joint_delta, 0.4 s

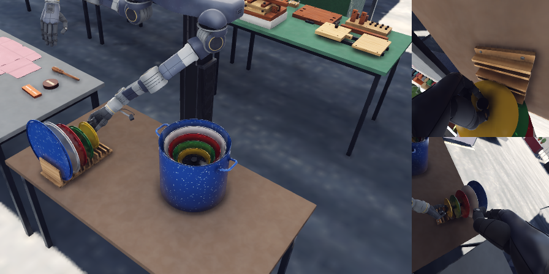R joints 86 92 -60 91 107 -94 -24, 401 -403 521, -11 -8 -99, 81 56 -14, 19, tips 51 87 76, 21 120 117, 4 123 122, -13 124 115, -30 109 99. L joints -32 59 -120 48 9 -55 3, 484 -177 118, 95 21 -21, -2 77 64, 9, tips 15 -31 124, 16 -65 125, 7 -45 63, -10 -42 56, -22 -42 51. Torso joints 671. Base. Camera 1377 1083 1345, -64 -43 -64, -59 81 5

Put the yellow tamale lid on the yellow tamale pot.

R500499499502499501501499t500500499i500500500r500500500l500500500 L647607535747595433449491t501485495i501515495m500500500r500499499l500500500 T501
